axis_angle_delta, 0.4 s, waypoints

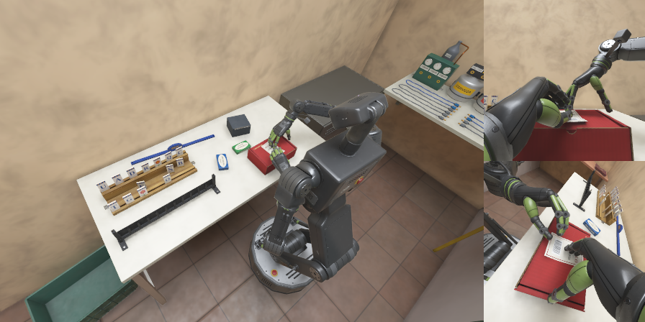R 383 -73 96, -14 -7 -99, 0 100 -7, 96, tips 15 -12 123, 21 104 125, 4 106 125, -13 107 122, -28 104 102. L 324 -11 113, 79 -51 -34, -54 -34 -77, 14, tips 15 -32 124, 21 -62 125, 4 -61 125, -12 -62 121, -27 -64 109. Base. Camera -223 704 1087, 48 -40 -78, -56 -83 8

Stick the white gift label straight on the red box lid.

right position: -0.4 0.0 0.9; rotation: -0.80 0.59 0.07 2.3; thumb: 0.0 0.0 0.0; index: 0.0 0.2 0.0; middle: 0.0 -0.5 0.2; ring: 0.0 0.0 0.0; little: 0.0 0.0 0.0
left position: 1.1 2.8 1.2; rotation: -0.57 0.67 -0.48 9.3; gripper: 5.3; thumb: 0.0 2.0 0.0; index: 0.0 -1.9 0.0; middle: 0.0 -1.9 0.0; ring: 0.0 -1.6 0.1; little: -0.1 -1.7 0.0
base: 0.0 0.0 0.0
